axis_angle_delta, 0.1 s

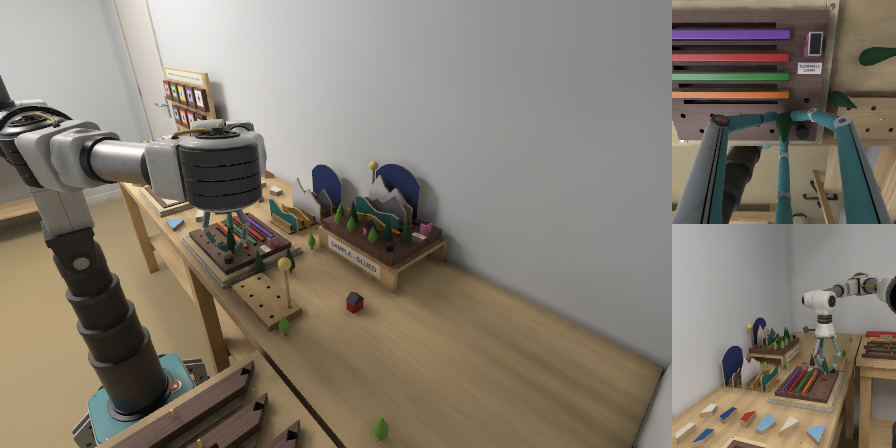R 321 -214 64, 1 1 -100, -51 -86 -1, 20, tips 0 -16 198, 14 9 199, -14 8 199. Base. Camera 31 -996 554, 56 67 -48, 76 -65 -2

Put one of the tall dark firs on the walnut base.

position: 0.0 0.1 -0.6; gripper: 0.5; thumb: 0.0 1.3 -0.4; index: -2.0 -1.0 -0.8; middle: 2.1 -1.1 -0.9
base: 0.0 0.0 0.0
